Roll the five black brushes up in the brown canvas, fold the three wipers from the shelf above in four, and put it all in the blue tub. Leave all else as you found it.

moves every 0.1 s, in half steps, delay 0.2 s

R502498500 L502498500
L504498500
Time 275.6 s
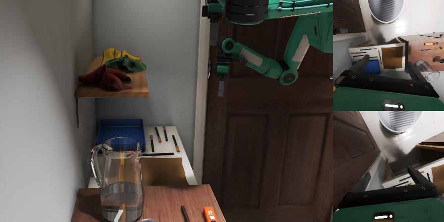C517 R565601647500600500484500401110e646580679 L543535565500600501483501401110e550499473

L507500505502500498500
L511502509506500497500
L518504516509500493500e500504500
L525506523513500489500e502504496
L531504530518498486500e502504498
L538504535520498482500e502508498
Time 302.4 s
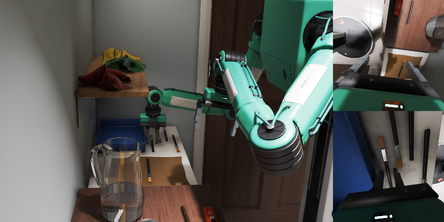C517 R489653620499600500600501509028e578613642 L540598512483598498402483490110e562572425

R502498500500500500496
R502498500500500500496
hold
R502498500500500500496
hold
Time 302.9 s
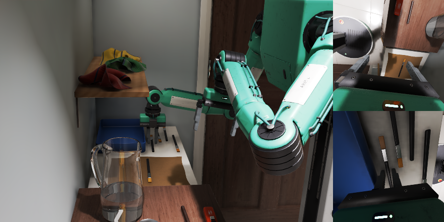C517 R489653619500600500600500510020e578613642 L540598512483598498402483490110e562572425

R502498500500500500496
hold
R502498500500500500497
hold
R502498500500500500497
R502498500500500500497
R502498500500500500497
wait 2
R500494500
R500488500
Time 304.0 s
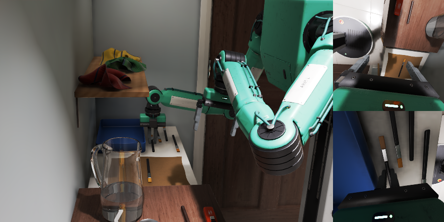C517 R489653620500600500600500510012e578613642 L540598512483598498402483490110e562572425

R503482494
R504480486
R505478474
R504476462
R506480446
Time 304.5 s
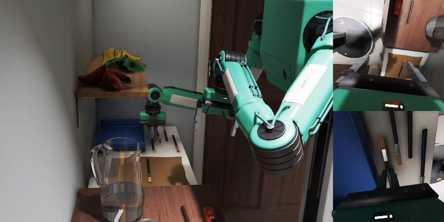C517 R489650618500600500600500510012e577613642 L540598512483598498402483490110e562572425

R506486432e489508456
R505490422e488508448
R506494416e488506448
R506496412e488504446
R506498412
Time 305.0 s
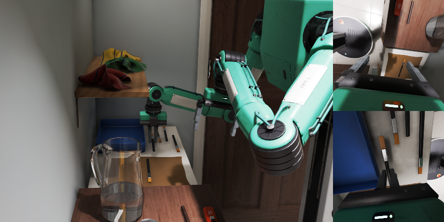C517 R490646602500600500600500509012e575615633 L540598512483599498402483490110e562572425

R506498412498500500500
R506500412
R506500414
R506498416500498500500
R505498422
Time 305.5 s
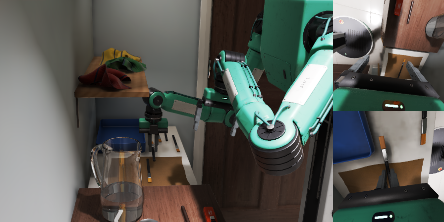C517 R491645578500600500600500509012e572615618 L540598512483598498402483490110e562572425

R504502432e492494451
R502504446e495496457
R501506456
R502510470
R500510484
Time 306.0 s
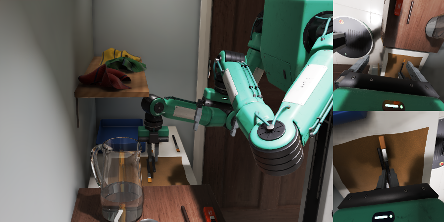C517 R492646558500600500599500510012e569614605 L541598511483599498402483490110e562572425

R501510492
R500506496
R502504500
R502502500
hold
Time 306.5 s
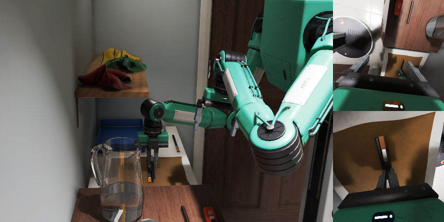C517 R492649553500600500599500510012e569613602 L540598511483598498402483490110e562572425

hold
hold
R502498502500500500508
hold
hold
hold
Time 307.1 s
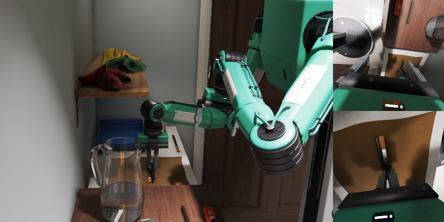C517 R492649552500600500599500510013e569613602 L541598511483598498402483490110e562572425

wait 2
R502494502
R502490502500500502503
R501486506
R504482515
R507480527
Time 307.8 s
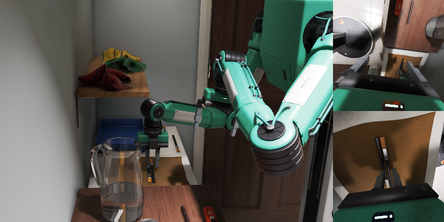C517 R492648553499600500599501510023e569613602 L540598511483598498402483490110e562572425

R507484539500500500504
R510488556
R510490570
R511494580
R510498586
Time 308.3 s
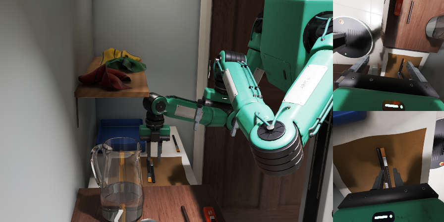C517 R493644561499600500599501510027e570615608 L540598511483599498402483490110e562572425

R506500587e518504550
R504502587e516502548
R504500587500498500500e514500552
R504500589
R502500589
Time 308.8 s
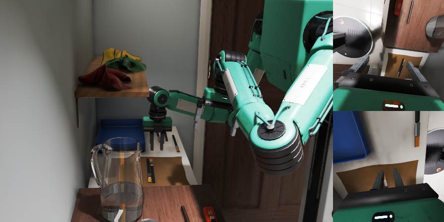C517 R495644584499600500599501510027e576616622 L541598512483598498402483490110e562572425

R502500589
R504500587500498500500
R504500587e513492546
R502500587
R502500587
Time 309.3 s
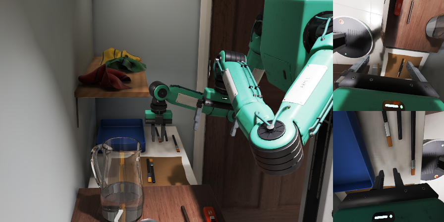C517 R495645608499600499599501512027e580615638 L540598512483599498402483490110e562572425

R502502583
R503504577500498500500
R500506568
R499508562e505490523
R500510548
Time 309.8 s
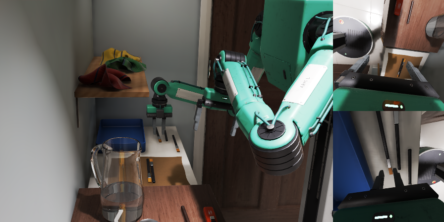C517 R496646631500600499599500513027e584612651 L540598512483598498402483490110e562572425

R500510534
R501510522
R500506514
hold
hold
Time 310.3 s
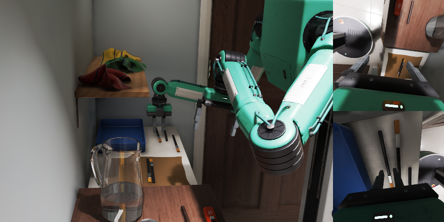C517 R495649643500600499599500513027e586610656 L540598512483598498402483490110e562572425

R502498500
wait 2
R502502500
R500506500
R500510502502498500500
R500512502
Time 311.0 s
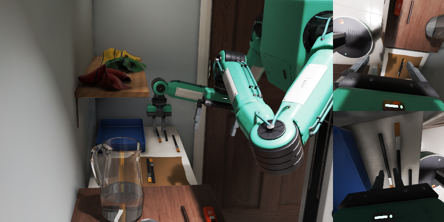C517 R495650645500600499599501513027e586610657 L540598512483598498402483490110e562572425

R502512502500498500500
R502508502500498500500
hold
hold
hold
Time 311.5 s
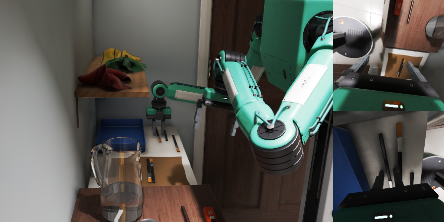C517 R495653645500600500599500515027e587610657 L540598512483598498402483490110e562572425

hold
hold
R500498498
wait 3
R502498498500500500496
hold
R502498500500500500496
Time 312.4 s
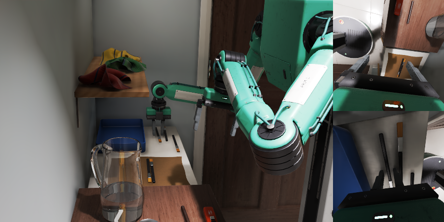C517 R495653645500600500599500515027e586610657 L540598512483598498402483490110e562572425

R502498500500500500496
hold
R502498500500500500496
hold
R502498500500500500496
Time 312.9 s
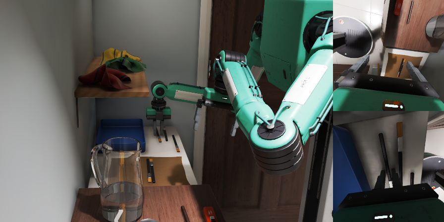C517 R495653645500600500599500515015e586610657 L540598512483598498402483490110e562572425

hold
R502498498500500500497
hold
R500498500500500500497
R500498500500500500497
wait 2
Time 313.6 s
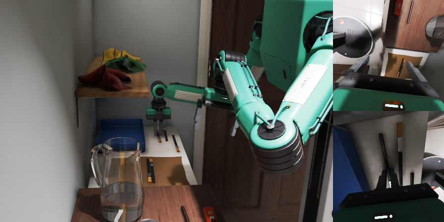C517 R495653645500600500599500515012e586610657 L540598512483598498402483490110e562572425

R502494498500500500497
R502488498
R503482494
R503480488
R505478476
R504476462
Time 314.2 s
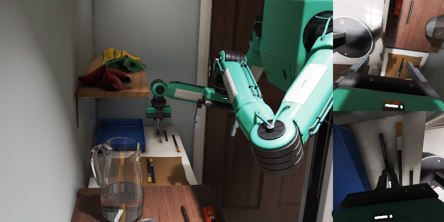C517 R495651644500600500599500515012e586609657 L540598512483598498402483490110e562572425

R504480448e489512473
R506484436e488514462
R505490424
R504494416
R504498414500502500500
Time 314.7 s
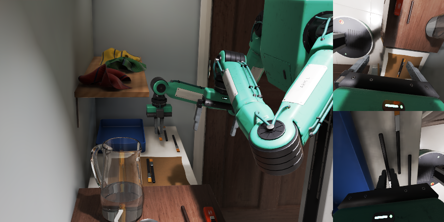C517 R496646631500600500599500515012e584612652 L540598512483598498402483490110e562572425

R502498414
R502498414e484512446
R502498416e486512444
R504500414500502500500
R504500414
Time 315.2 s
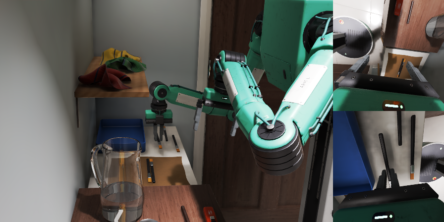C517 R496645607500600500599500514012e580615639 L540598512483599498402483490110e562572425

R502498414
R502498416
R504500416498502500500
R504498416e489500438
R502500416
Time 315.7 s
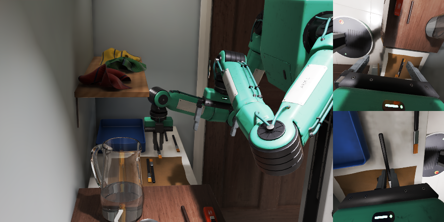C517 R496645583500600501599500513012e576616625 L540598512483598498402483490110e562572425

R502500418500502502500
R502500428
R502502436
R500506450
R501508460
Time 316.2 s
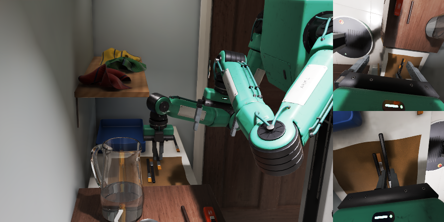C517 R497646561500600500599500511012e573616610 L540598511483598498402483490110e562572425

R501510474
R502510482
R501508492
R500506496
R500504500
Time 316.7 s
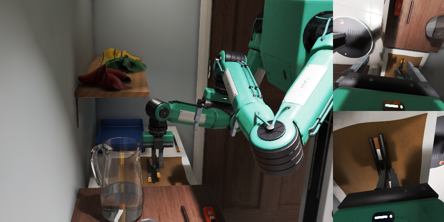C517 R496649552500600500599500511012e572615603 L541598511483598498402483490110e562572425

R502502502
hold
R502500502
hold
hold
hold
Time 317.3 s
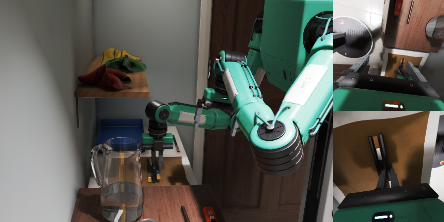C517 R496650552500600500599500511012e572615603 L541598511483598498402483490110e562572425

hold
R502498502
hold
hold
R502498502500500500508
hold
R502498502
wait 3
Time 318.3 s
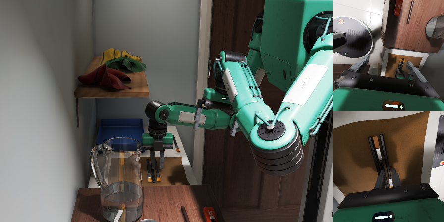C517 R496650552500600500599500511020e572615603 L540598511483598498402483490110e562572425

R502494502
R502488502
R501484506
R503482512500500500505
R505480525
R510480537
R510484552e513508526
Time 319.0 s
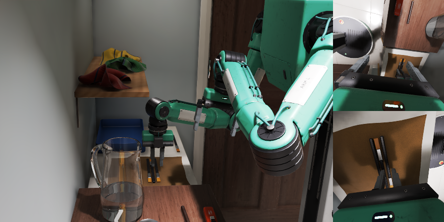C517 R496647553500600500599500511025e572615604 L540598511483598498402483490110e562572425

R510490566
R511494576
R512498582500502500503
R510500586
R510500586
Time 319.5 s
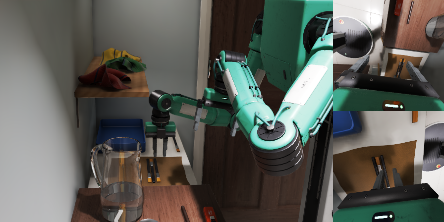C517 R499644568500600500599500511025e576617613 L541598511483599498402483490110e562572425

R508500586
R508500586e519498547
R506498585500502500500
R508500586
R506500585
